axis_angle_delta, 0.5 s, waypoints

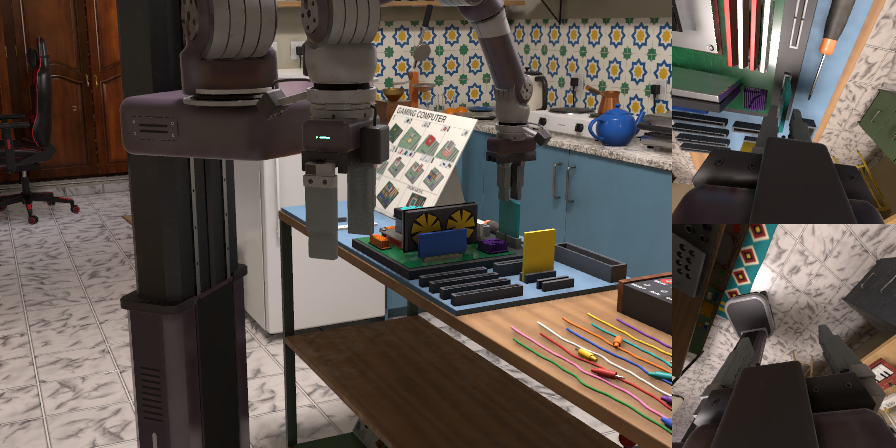R 291 -377 296, 0 0 -100, 0 -100 0, 94. L 279 608 146, 0 1 -100, 71 71 0, 20. Base. Camera 608 -1157 512, -37 90 -24, 92 38 -1

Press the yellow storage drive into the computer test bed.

right position: 0.0 0.0 0.0; rotation: 0.91 0.42 0.01 0.1
left position: 2.8 -5.1 2.1; rotation: 0.00 0.00 -1.00 26.9; gripper: 2.3
base: 0.0 0.0 0.0
